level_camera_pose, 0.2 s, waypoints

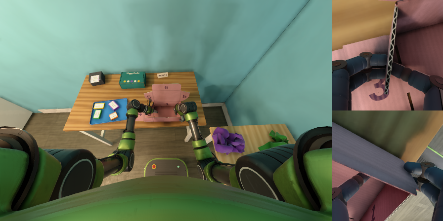R 103 805 390, 3 100 -4, 57 -5 -82, 48, tips 0 -35 145, 12 32 135, -12 29 135. L -120 840 472, 16 88 45, 94 0 -34, 0, tips 0 7 128, 12 -7 129, -12 -8 129. Base. Head 0 61. Camera 848, 0 87 49, 100 0 0
R526701348503600496557495418048t500500500i500500500m500500500 L470710368516588545594500466000t500500500i500500500m500500500 B500500500 E500500

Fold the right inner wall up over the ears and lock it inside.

R525701348503600496557495418029t500507499i500491494m500494495 L470712368517588544594499466000t500491495i500506498m500507497 E499500
